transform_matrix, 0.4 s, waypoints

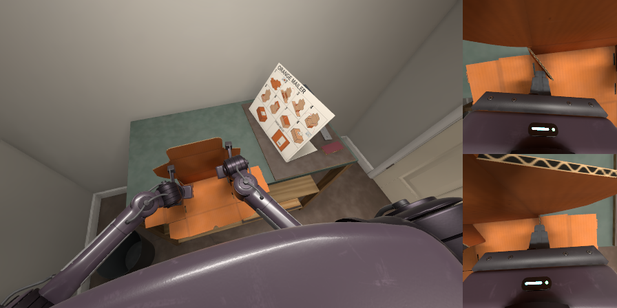R 484 -108 88, 43 1 -90, 1 -100 -1, 0. L 462 97 51, 41 -8 -91, -18 -98 0, 0. Base. Head -16 56. Camera 121 -18 782, 54 -15 -83, -27 -96 0
right matrix: 0.904 0.007 0.426 0.484 0.004 -1.000 0.010 -0.108 0.426 -0.007 -0.904 0.088; gripper: 0.000
left matrix: 0.891 -0.184 0.414 0.462 -0.168 -0.983 -0.076 0.097 0.421 -0.002 -0.907 0.051; gripper: 0.000
base: 0.000 0.000 0.000
head: -0.278 0.978

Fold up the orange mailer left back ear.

right matrix: 0.908 0.006 0.418 0.483 0.004 -1.000 0.006 -0.109 0.418 -0.004 -0.908 0.081
left matrix: 0.907 -0.033 0.421 0.475 -0.029 -0.999 -0.014 0.073 0.421 0.000 -0.907 0.052
